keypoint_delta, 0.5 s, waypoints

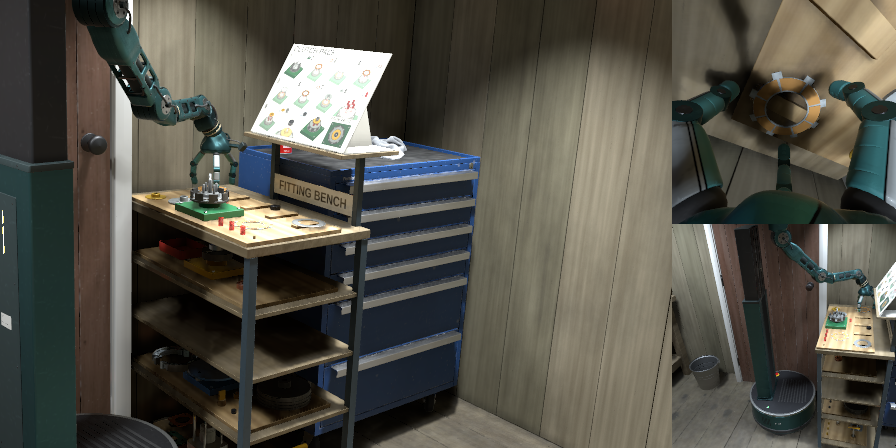R -345 511 2532, 0 100 -1, -74 -1 -68, 113, tips 0 -65 152, 56 33 152, -56 33 152. Base. Camera 1395, 1 24 97, 100 -6 0

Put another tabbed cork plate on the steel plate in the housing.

R498510500493498492509501511t500508500i495497500m505497500 B500500500
